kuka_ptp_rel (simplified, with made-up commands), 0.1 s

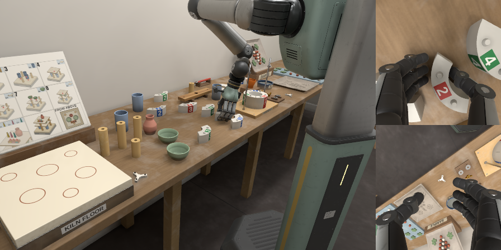R joints -28 138 27 105 -68 37 45, 501 -370 352, 0 0 -100, 0 100 0, 49, tips 0 -35 144, 23 33 146, 0 33 146, -23 33 146. L joints 95 23 -134 124 -68 -17 6, 351 223 25, 1 28 -96, 100 -3 0, 34, tips 0 27 145, 23 -25 146, 0 -25 147, -23 -24 147. Torso joints 756. Base. Camera -717 753 536, 85 -29 -44, -30 -95 5

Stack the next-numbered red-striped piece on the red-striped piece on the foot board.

R: GRIP(50.5)
L: GRIP(16.9)
